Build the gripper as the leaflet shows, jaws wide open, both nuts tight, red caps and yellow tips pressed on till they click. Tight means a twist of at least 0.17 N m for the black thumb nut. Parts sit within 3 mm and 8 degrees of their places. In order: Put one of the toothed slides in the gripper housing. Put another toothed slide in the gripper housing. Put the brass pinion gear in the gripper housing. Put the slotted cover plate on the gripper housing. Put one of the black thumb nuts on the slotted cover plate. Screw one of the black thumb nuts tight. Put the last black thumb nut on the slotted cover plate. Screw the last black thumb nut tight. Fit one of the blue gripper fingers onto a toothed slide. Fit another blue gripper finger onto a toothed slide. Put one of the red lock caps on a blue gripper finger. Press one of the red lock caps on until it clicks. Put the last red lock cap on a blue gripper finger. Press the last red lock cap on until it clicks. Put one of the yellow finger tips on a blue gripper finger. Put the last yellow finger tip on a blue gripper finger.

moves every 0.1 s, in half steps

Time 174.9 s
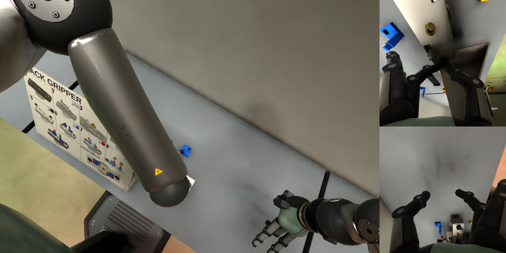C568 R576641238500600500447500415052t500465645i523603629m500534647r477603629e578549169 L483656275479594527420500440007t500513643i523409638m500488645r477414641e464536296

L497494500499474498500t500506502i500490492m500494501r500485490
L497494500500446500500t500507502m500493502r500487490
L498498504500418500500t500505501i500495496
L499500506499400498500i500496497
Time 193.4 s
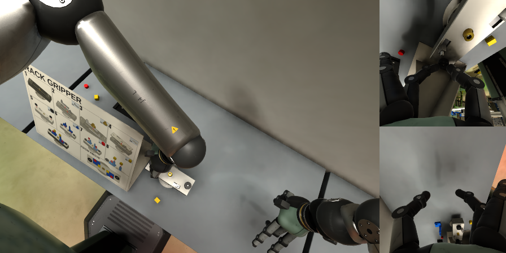C568 R576641238500600500447500415052t500465645i523603629m500534647r477603629e578549169 L483656276466594506483500401011t500516644i523402633m500487645r477403634e458544307

L497500492500598500500i500505504r500504503
L497500492500596500500t500495499m500507498r500505504
L495502494500582500500t500495498i500505504m500509497r500506504
L496502495500562500500t500495498i500504503m500510496r500505503e512490476
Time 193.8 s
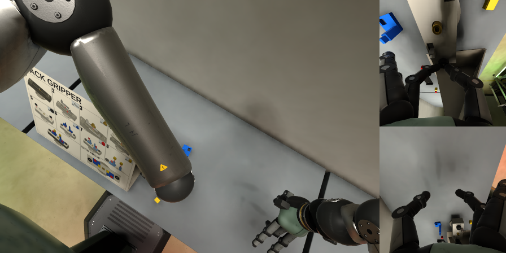C568 R576641238500600500447500415052t500465645i523603629m500534647r477603629e578549169 L483656275476594525427500432008t500513643i523407637m500487645r477409638e464537297

L495502496500534500500m500511496r500504502
Lt500494498m500512495r500505503
Li500502501m500513494r500506503
L496502498500500500500t500493497i500503502m500514494r500506503
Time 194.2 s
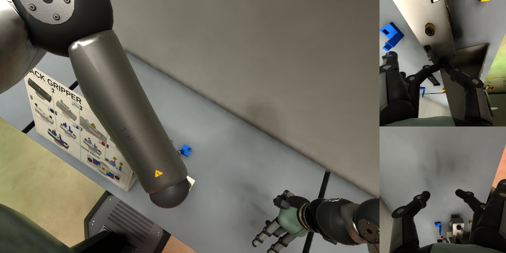C568 R576641238500600500447500415052t500465645i523603629m500534647r477603629e578549169 L483656275479594527420500440007t500513643i523410639m500488645r477415641e465536296

L496500498i500503502m500515494r500504502
L496496498t500496498i500498499m500510496r500497499
L496494498500494500500t500502500i500491493m500501499r500490494
L497492500499472498500t500506502i500488490m500495501r500484489
